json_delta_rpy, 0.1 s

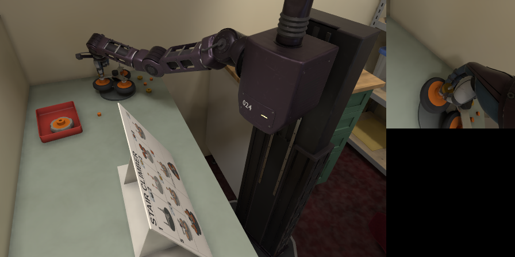R 269 -756 104, 1 1 -100, -34 -94 -1, 18, tips 10 24 104, 20 55 105, 5 55 104, -8 35 47, -18 34 43. Base. Camera 629 372 746, -47 -60 -65, -80 61 2

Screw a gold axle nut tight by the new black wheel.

{"arm": {"rotation": {"roll": 0.0, "pitch": -0.1, "yaw": 3.2}, "grip": 0.22, "thumb": {"thumb_x": -1.0, "thumb_y": -6.7, "thumb_z": 1.5}, "index": {"index_x": 0.5, "index_y": 4.5, "index_z": 0.5}, "middle": {"middle_x": 0.0, "middle_y": 3.2, "middle_z": 0.6}, "little": {"little_x": -0.3, "little_y": -1.1, "little_z": 1.1}}}
